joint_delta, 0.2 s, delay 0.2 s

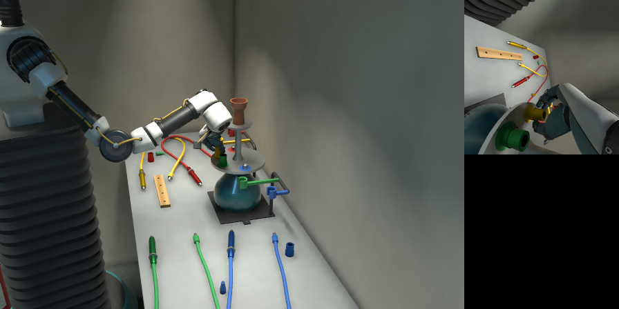R joints 30 32 84 75 -94 -107, 541 -315 223, 53 13 -84, -24 97 0, 27, tips 15 26 124, 24 67 125, 7 67 125, -10 40 65, -21 39 60. Torso joints 432. Base. Camera -152 -1603 922, 45 77 -44, 87 -50 1

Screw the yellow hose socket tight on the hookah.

R589474371499370342500t500500500i500499500m500500500r500500501l500500500 B500500500
